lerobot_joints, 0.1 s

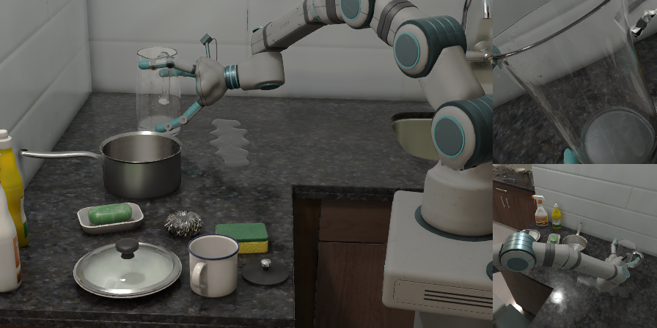R joints 46 47 15 59 100 52 25, 759 -441 122, 97 10 -20, -11 -59 -80, 181, tips 0 -96 178, 90 52 178, -90 46 179. Camera 135 1433 763, 19 -90 -39, -98 -21 2
{"j1.pos": 46.3, "j2.pos": 47.0, "j3.pos": 15.0, "j4.pos": 58.6, "j5.pos": 99.7, "j6.pos": 51.5, "j7.pos": 24.6, "grip.pos": 98, "thumb_x.pos": 0.0, "thumb_y.pos": -96.1, "thumb_z.pos": 177.9, "index_x.pos": 89.9, "index_y.pos": 51.7, "index_z.pos": 178.3, "middle_x.pos": -89.8, "middle_y.pos": 45.8, "middle_z.pos": 178.9}

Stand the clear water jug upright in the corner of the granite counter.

{"j1.pos": 46.3, "j2.pos": 47.0, "j3.pos": 15.1, "j4.pos": 58.7, "j5.pos": 99.7, "j6.pos": 51.5, "j7.pos": 24.6, "grip.pos": 95, "thumb_x.pos": 0.0, "thumb_y.pos": -97.1, "thumb_z.pos": 178.9, "index_x.pos": 82.9, "index_y.pos": 47.7, "index_z.pos": 179.3, "middle_x.pos": -83.8, "middle_y.pos": 47.8, "middle_z.pos": 178.9}
